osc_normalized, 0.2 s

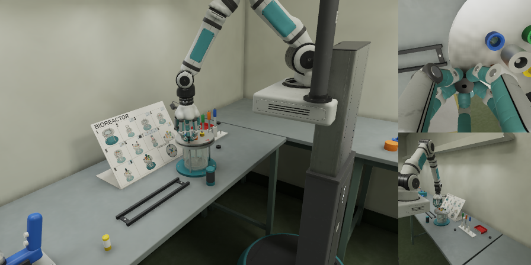R 427 286 189, 0 0 -100, -90 -43 0, 21, tips 0 -17 147, 16 -5 146, 11 15 147, -12 16 146, -19 -5 146. Base. Camera -311 1147 673, 57 -73 -38, -79 -61 -4

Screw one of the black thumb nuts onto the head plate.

[0.001, 0.001, -0.027, 0.000, 0.000, 0.000, 0.91, 0.000, 0.000, 0.000, 0.000, 0.000, 0.000, 0.000, 0.000, 0.000, 0.000, 0.000, 0.000, 0.000, 0.000, 0.000, 0.000, 0.000, 0.000]
